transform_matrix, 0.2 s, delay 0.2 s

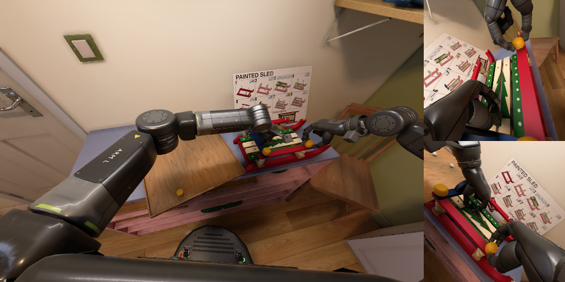R 457 -374 135, -1 -1 -100, 86 51 -1, 20, tips 15 30 124, 25 66 126, 6 65 125, -10 40 62, -21 40 56. L 498 -213 79, 0 0 -100, -71 70 0, 15, tips 15 -32 124, 23 -63 126, 6 -63 126, -10 -40 66, -21 -39 60. Base. Head 3 49. Camera 86 2 579, 63 4 -78, 5 -100 0
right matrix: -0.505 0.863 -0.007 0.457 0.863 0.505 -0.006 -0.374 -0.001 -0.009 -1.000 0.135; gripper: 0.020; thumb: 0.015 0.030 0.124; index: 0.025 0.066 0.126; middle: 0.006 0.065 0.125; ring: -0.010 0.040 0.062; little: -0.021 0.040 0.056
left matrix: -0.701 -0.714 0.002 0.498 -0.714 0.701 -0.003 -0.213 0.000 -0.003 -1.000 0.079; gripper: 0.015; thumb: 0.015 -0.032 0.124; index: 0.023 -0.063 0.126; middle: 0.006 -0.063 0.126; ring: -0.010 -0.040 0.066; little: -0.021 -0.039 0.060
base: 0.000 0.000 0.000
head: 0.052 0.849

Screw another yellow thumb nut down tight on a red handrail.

right matrix: 0.151 0.989 -0.008 0.458 0.989 -0.151 0.001 -0.375 0.000 -0.008 -1.000 0.135; gripper: 0.005; thumb: 0.017 0.049 0.117; index: 0.022 0.053 0.122; middle: 0.005 0.057 0.121; ring: -0.010 0.041 0.057; little: -0.021 0.040 0.053
left matrix: -0.699 -0.715 -0.002 0.496 -0.715 0.699 0.003 -0.210 -0.001 0.003 -1.000 0.062; gripper: 0.029; thumb: 0.017 -0.020 0.126; index: 0.024 -0.063 0.125; middle: 0.007 -0.065 0.126; ring: -0.010 -0.040 0.065; little: -0.021 -0.039 0.059
